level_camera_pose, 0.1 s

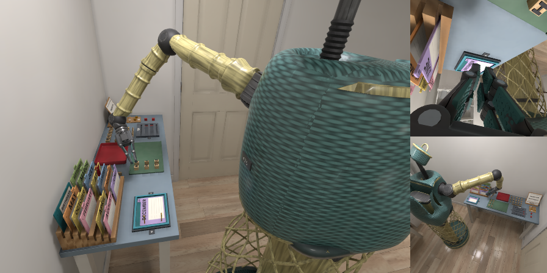R -313 661 871, 47 63 -62, 87 -21 45, 8. Base. Camera 1596, 4 50 87, 100 -8 0
R422665468547563438587479545008 B500500500

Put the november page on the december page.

R415667473542554427590485541009
